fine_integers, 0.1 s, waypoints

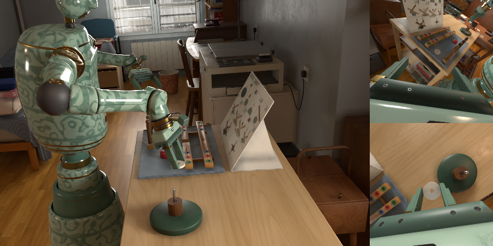R 407 -471 924, 28 -15 -95, -47 -88 0, 42. L 355 307 947, 41 -78 -47, -85 -51 11, 110. Base. Camera 320 -1533 1486, 10 92 -38, 99 -13 -6
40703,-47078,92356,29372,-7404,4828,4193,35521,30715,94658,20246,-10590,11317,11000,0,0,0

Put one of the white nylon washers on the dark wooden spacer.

39017,-54324,93082,28253,-9957,4731,3202,35519,30723,94655,20251,-10596,11317,11000,-6,3,0
